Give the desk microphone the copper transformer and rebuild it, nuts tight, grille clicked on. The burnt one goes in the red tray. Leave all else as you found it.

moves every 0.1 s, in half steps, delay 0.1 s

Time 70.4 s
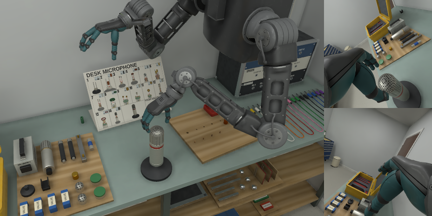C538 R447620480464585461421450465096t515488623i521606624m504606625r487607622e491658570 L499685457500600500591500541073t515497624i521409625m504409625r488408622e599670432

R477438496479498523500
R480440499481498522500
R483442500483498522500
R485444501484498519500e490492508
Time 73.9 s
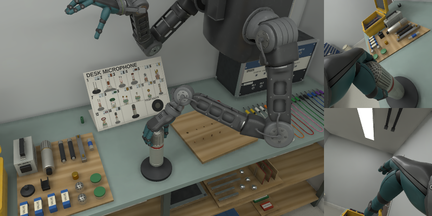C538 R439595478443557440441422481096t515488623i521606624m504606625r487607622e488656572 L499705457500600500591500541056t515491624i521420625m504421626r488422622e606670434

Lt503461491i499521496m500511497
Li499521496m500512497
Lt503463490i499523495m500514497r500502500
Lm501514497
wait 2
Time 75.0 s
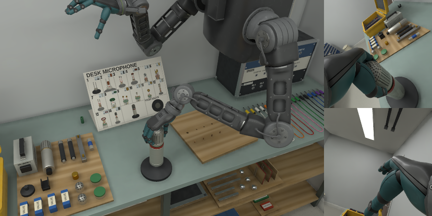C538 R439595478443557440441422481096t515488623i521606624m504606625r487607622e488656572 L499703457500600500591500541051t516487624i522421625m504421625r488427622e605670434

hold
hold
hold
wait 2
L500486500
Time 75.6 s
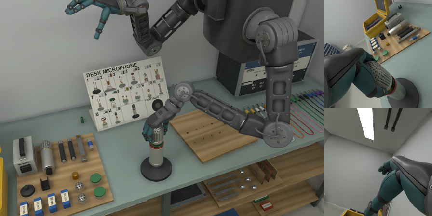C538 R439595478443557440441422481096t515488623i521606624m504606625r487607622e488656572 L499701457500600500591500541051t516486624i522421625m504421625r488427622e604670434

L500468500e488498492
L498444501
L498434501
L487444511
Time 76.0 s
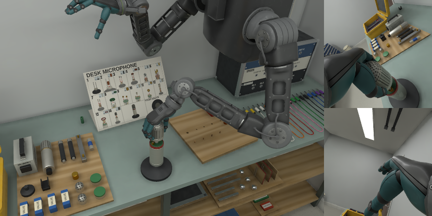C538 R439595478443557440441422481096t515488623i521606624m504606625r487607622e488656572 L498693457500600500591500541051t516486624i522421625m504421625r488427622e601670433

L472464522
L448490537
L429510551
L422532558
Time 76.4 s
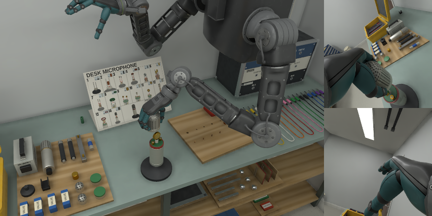C538 R439595478443557440441422481096t515488623i521606624m504606625r487607622e488656572 L493687461500600500591500541051t516486624i522421625m504421625r488427622e593672436

L422546558t501463490
L426560552e438496522
L431568550e434484491
L439578541e439482487
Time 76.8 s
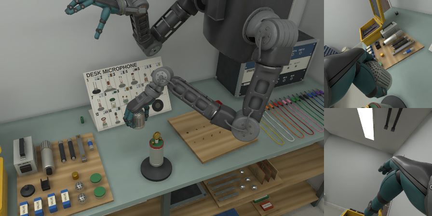C538 R439595478443557440441422481096t515488623i521606624m504606625r487607622e488656572 L477696473501600500591499541051t514486624i522421625m504420625r488427622e579673444

L445586536e454490509
R500500500 L453596535e468498527
L460600530
L469604520t504463490
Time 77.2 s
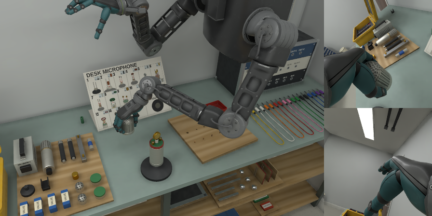C538 R439595478443557440441421481096t515488623i521606624m504606625r487607622e488656571 L465715482501600500591500541051t514486624i522421625m504420625r488427622e567671448

L476604516
L485602510
L491592505
L498570501
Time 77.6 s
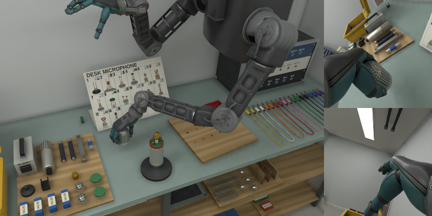C538 R439595478443557440441422481096t515488623i521606624m504606625r487607622e488656571 L461733485501600500591500541051t514486624i522421625m504420625r488427622e564671453

L500544500
L500520500
hold
hold
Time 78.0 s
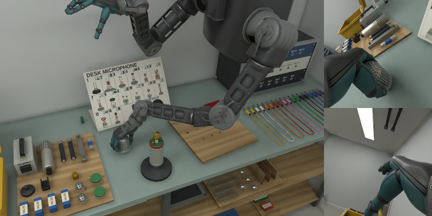C538 R439595478443557440441422481096t515488623i521606624m504606625r487607622e488656571 L460743485500600500591500541051t514486624i522421625m504420625r488427622e562670456

hold
L502502499
L500506500
L499510498t505463490i498524495
L498510501
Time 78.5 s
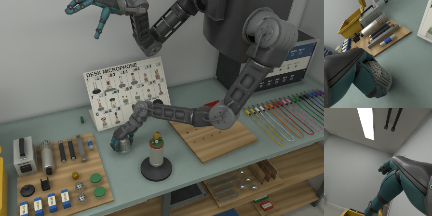C538 R439595478443557440441422481096t515488623i521606624m504606625r487607622e488656571 L461745485500600500591500541051t515486624i521421625m504420625r488427622e562670456

L498508501
L500508500
L500508500
L500508500
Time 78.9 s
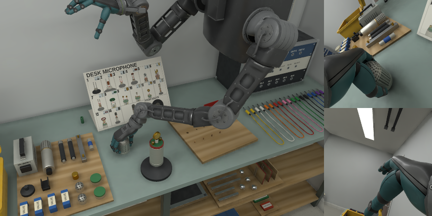C538 R439595478443557440441422481096t515488623i521606624m504606625r487607622e488656571 L460746485500600500591500541051t517486625i520421625m504421625r488427622e562670457

hold
L500504500t501463490
L502500499
hold
hold
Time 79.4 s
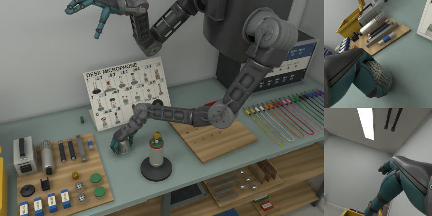C538 R439595478443557440441422481096t515488623i521606624m504606625r487607622e488656572 L460747485500600500591500541051t516487624i520421625m504421625r488427622e562670457

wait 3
Lt500481497i500512499m501507499
Lt500501500i500501500m500501500
Lt500502500i500498500m500498500r500498500
Lt500504500i500496500m500496500r500495500
Lt500510500i500489500m500489500r500485500
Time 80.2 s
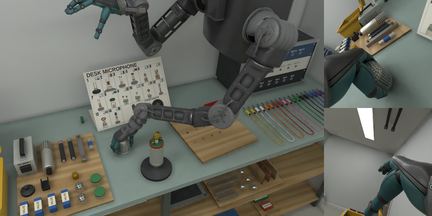C538 R439595478443557440441422481096t515488623i521606624m504606625r487607622e488656571 L461747485500600500591500541055t516489625i521420625m504420626r488427622e562670457

Lt500513499i500486500m500487500r500483500
Lt500508500i500493500m500493500
Lt500501500
L500490500
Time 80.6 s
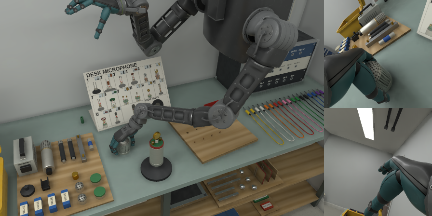C538 R439595478443557440441422481096t515488623i521606624m504606625r487607622e488656571 L461747485500600500591500541078t516501624i521407625m504407626r488410622e562670457

L500474500
L500452500
L500428500
L502410499500502500500
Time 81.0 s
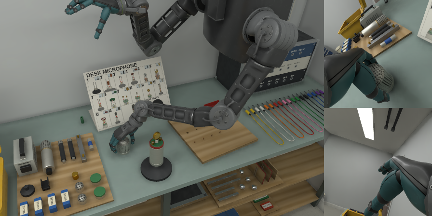C538 R439595478443557440441422481096t515488623i521606624m504606625r487607622e488656571 L461742485500600500591500541076t515499624i521408625m504408626r488408622e563671456

L506400498500508500500
L514398492500516500500e513498456
L526396484499522498500e518494442
L539398472499528498500
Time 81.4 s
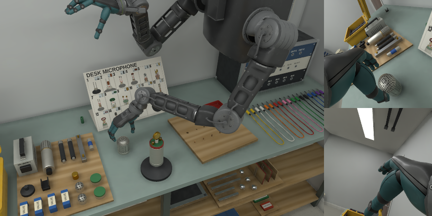C538 R439595478443557440441422481096t515488623i521606624m504606625r487607622e488656572 L462720484499600500594501534075t515499624i521408625m504408626r488408622e567671447

L551404465500530500500
L561416457500532500500
L571426451499532498500
L576434447499530498500
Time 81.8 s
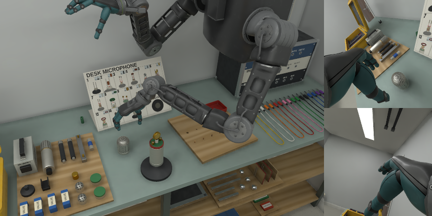C538 R439595478443557440441422481096t515488623i521606624m504606625r487607622e488656572 L473701477499600500599501514075t515499624i521408625m504408626r488408622e576668432

L583444442499530498500
L587456441499530498500e576454407
L588470438501530497500
L577488445502526499500
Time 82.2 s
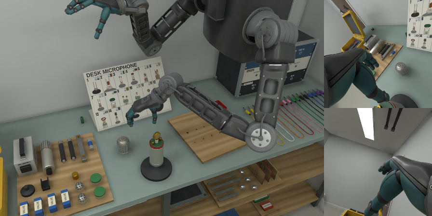C538 R439595478443557440441422481096t515488623i521606624m504606625r487607622e488656572 L489690465499600499600501493075t515499624i521408625m504408626r488408622e591660414

L557510459502518499500
L534524478499510498500
L513528491
L503522497
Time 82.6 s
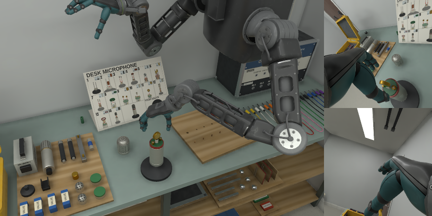C538 R439595478443557440441422481096t515488623i521606624m504606625r487607622e488656572 L499691458500600500598500482075t515499624i521408625m504408626r488408622e601654407

hold
L500504500
hold
hold
L497508499
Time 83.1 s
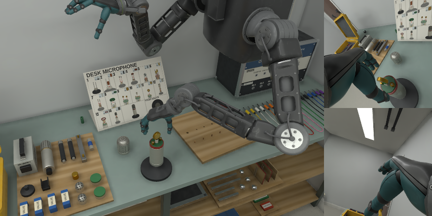C538 R439595478443557440441422481096t515488623i521606624m504606625r487607622e488656571 L500694458500600500598500482075t515499624i521408625m504408626r488408622e602654407

L495520498503500501500
L493536498
L496550500
L496560501
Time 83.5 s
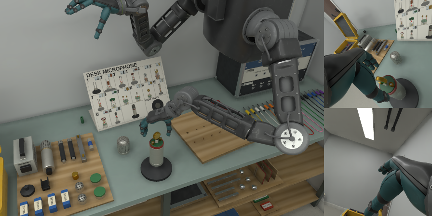C538 R439595478443557440441422481096t515488623i521606624m504606625r487607622e488656571 L499698457500600501598500482075t515499624i521408625m504408626r488408622e602654408

L498564501
L500562500
L500554500
L498538501
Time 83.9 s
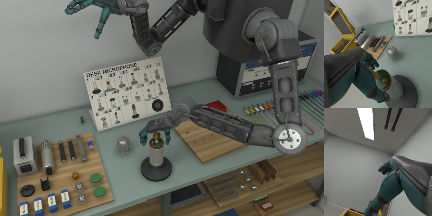C538 R439595478443557440441422481096t515488623i521606624m504606625r487607622e488656571 L499710457500600501598500481075t515499624i521408625m504408626r488408622e603657411

L500522500
L500510500
hold
hold
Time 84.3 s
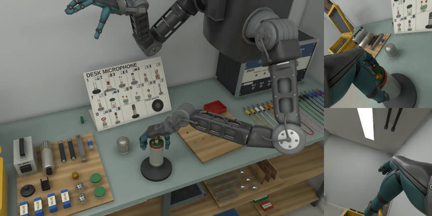C538 R439595478443557440441422481096t515488623i521606624m504606625r487607622e488656571 L499716457500600501598500481075t515499624i521408625m504408626r488408622e604658413

hold
Lt500495500i500504500m500505500r500505500
hold
Li500505500r500505500
Lt499496500i500505500m500505500r500505500
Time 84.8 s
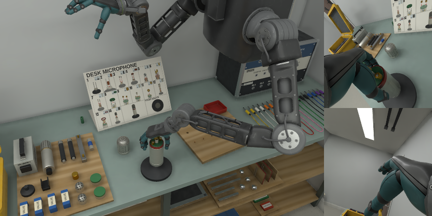C538 R439595478443557440441422481096t515488623i521606624m504606625r487607622e488656571 L499716458500600501598500481068t516495624i521412625m504413626r488413622e604658413

Lt499496500i500505500m500505500r500505500
Lt500496500i500505500m500505500r500505500
Lt500496500i500505500m500506500r500505500
Lt500501500i500505500m500506500r500505500
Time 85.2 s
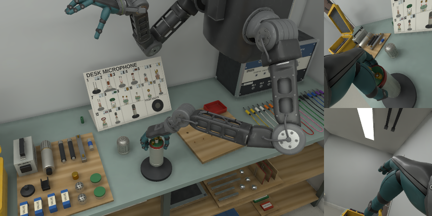C538 R439595478443557440441422481096t515488623i521606624m504606625r487607622e488656571 L499716458500600501598500481059t515491624i521417625m504417626r488418622e604658413

Li500505500m500506499r500505500
Lt500496500i500501500m500501499r500505500
Lt501485499i500504499m500501499
Lt501476497i500508499m500503499
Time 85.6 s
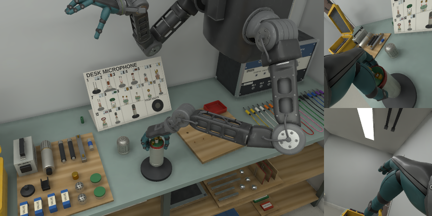C538 R439595478443557440441422481096t515488623i521606624m504606625r487607622e488656571 L499716458500600501598500481056t515493624i521421626m504422625r488424622e604658413

Lt501477497i500511499m501506499
Lt501478496i500514498m501510498r500502500
Lt501478497i500515498
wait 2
L500498500
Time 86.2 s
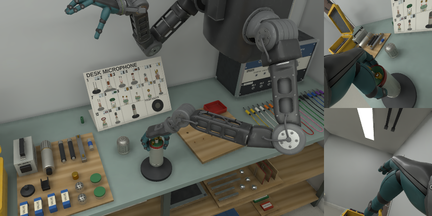C538 R439595478443557440441422481096t515488623i521606624m504606625r487607622e488656571 L499716457500600501598500481052t515488624i521421625m504421625r488427622e604658413

L499496498
L499492498
L499488498
hold
hold
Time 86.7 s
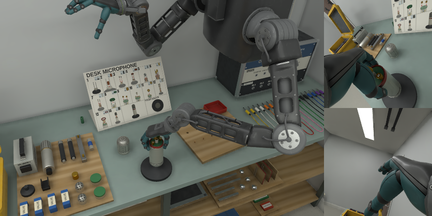C538 R439595478443557440441422481096t515488623i521606624m504606625r487607622e488656571 L499715457500600501598501481052t515488624i521421625m504421625r488427622e604658412

L498498501
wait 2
L500498500
L500496500
L500482500
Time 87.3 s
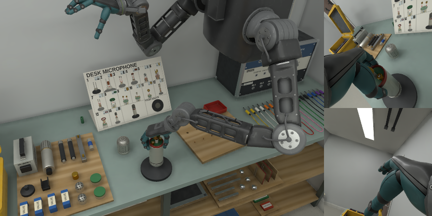C538 R439595478443557440441422481096t515488623i521606624m504606625r487607622e488656571 L499715457500600501598500481052t515488624i521421625m504421625r488427622e604658412

L500464500t502477496i499513498
L500436500
L502418499
L502406499
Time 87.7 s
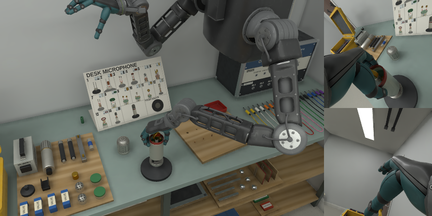C538 R439595478443557440441422481096t515488623i521606624m504606625r487607622e488656571 L499706457499600501598501482052t516488624i521421625m504421625r488427622e603656409

L502404499
L500402500500502500500
L502404499
L502402499
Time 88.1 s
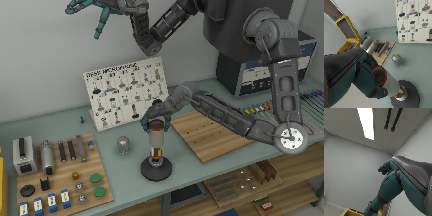C538 R439595478443557440441422481096t515488623i521606624m504606625r487607622e488656572 L499689457499600501598501481052t516488624i521421625m504421625r488427622e600653406

L501404504499500498500
L503418514
L507440529500502500500
L513478551
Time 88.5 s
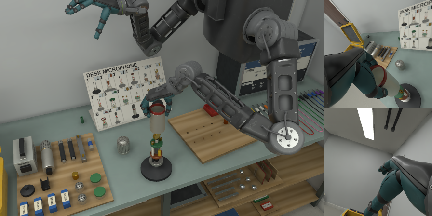C538 R438595478443557440441421481096t515488623i521606624m504606625r487607622e488656572 L499670458500600500598500481052t516488624i521421625m504421625r488427622e594651404

L513512568500502500500
L516546580500504500500
L518566579500504500500
L517582577
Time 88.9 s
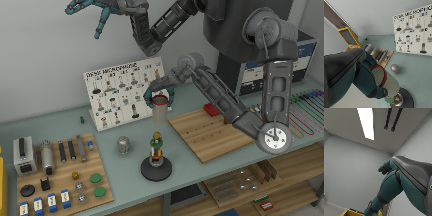C538 R438595478443557440441422481096t515488623i521606624m504606625r487607622e488656571 L502670471499600500598501479052t516488624i521421625m504421625r488427622e589656409

L515588573500504500500
L514590570
L514592565502504499500
L513594561
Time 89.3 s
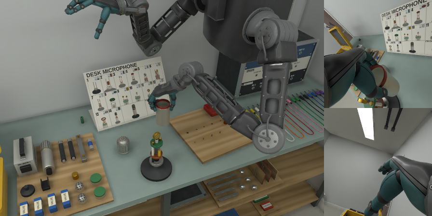C538 R439595478443557440441422481096t515488623i521606624m504606625r487607622e488656571 L505688486500600500597500477052t516488624i521421625m504421625r488427622e592663418

L511598558500504500500
L510600554e511518534
L510600550501504502500
L506596538
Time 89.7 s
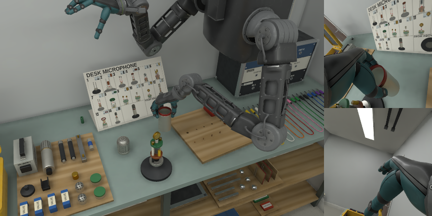C538 R439595478443557440441422481096t515488623i521606624m504606625r487607622e488656571 L508708498500600500597500474052t516488624i521421625m504421625r488427622e595668427

L506590528
L501566515500502500500
L502540506
L498516501
